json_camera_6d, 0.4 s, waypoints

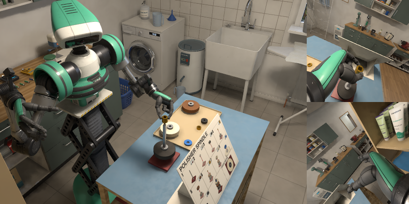R -350 61 884, 95 26 15, -4 61 -79, 96, tips 15 -12 123, 21 106 124, 4 106 125, -13 107 122, -28 104 102. L 57 70 1250, -1 94 -35, -100 0 2, 13, tips 15 -26 124, 17 -63 126, 7 -45 63, -10 -43 56, -22 -41 51. Base. Camera 1076, -2 -81 -58
{"right": {"position": [-0.350, 0.061, 0.884], "rotation": [0.299, -0.749, -0.591, -0.043, 0.608, -0.793], "gripper": 0.096, "thumb": [0.015, -0.012, 0.123], "index": [0.021, 0.106, 0.124], "middle": [0.004, 0.106, 0.125], "ring": [-0.013, 0.107, 0.122], "little": [-0.028, 0.104, 0.102]}, "left": {"position": [0.057, 0.070, 1.250], "rotation": [-0.016, -0.347, -0.938, -1.000, -0.003, 0.018], "gripper": 0.013, "thumb": [0.015, -0.026, 0.124], "index": [0.017, -0.063, 0.126], "middle": [0.007, -0.045, 0.063], "ring": [-0.010, -0.043, 0.056], "little": [-0.022, -0.041, 0.051]}, "base": [0.000, 0.000, 0.000]}

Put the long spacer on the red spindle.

{"right": {"position": [-0.350, 0.060, 0.884], "rotation": [0.299, -0.751, -0.589, -0.043, 0.606, -0.794], "gripper": 0.096, "thumb": [0.015, -0.012, 0.123], "index": [0.021, 0.106, 0.124], "middle": [0.004, 0.106, 0.125], "ring": [-0.013, 0.107, 0.122], "little": [-0.028, 0.104, 0.102]}, "left": {"position": [0.057, 0.077, 1.256], "rotation": [-0.015, -0.333, -0.943, -1.000, 0.004, 0.015], "gripper": 0.000, "thumb": [0.017, -0.042, 0.119], "index": [0.018, -0.046, 0.119], "middle": [0.007, -0.044, 0.063], "ring": [-0.010, -0.042, 0.056], "little": [-0.021, -0.041, 0.052]}, "base": [0.000, 0.000, -0.001]}
